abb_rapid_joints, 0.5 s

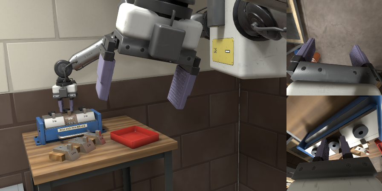R joints 91 34 -121 58 -72 65 105, 657 -355 116, 0 0 -100, -100 -7 0, 32. L joints -35 72 54 132 91 -94 135, 328 452 310, 28 -16 -95, -93 -30 -23, 94. Torso joints 593. Base. Camera 327 812 371, 0 -98 -18, -100 1 -5
T_ROB_R: MoveAbsJ [90.6,34.5,-120.9,57.5,-72.1,64.7,105.0], vmax, fine, tool0;
T_ROB_R: g_MoveTo 32.2;
T_ROB_L: MoveAbsJ [-34.9,72.0,54.4,132.0,90.9,-94.2,135.4], vmax, fine, tool0;
T_ROB_L: g_MoveTo 94.0;
Set_torso [592.7];
Set_base [0.0,0.0,0.0];

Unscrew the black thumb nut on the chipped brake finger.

T_ROB_R: MoveAbsJ [92.7,33.1,-126.4,57.6,-67.8,62.4,159.6], vmax, fine, tool0;
T_ROB_R: g_MoveTo 23.2;
T_ROB_L: MoveAbsJ [-34.9,71.9,54.3,132.0,90.8,-94.1,135.3], vmax, fine, tool0;
Set_torso [593.6];
Set_base [-0.1,0.0,0.0];
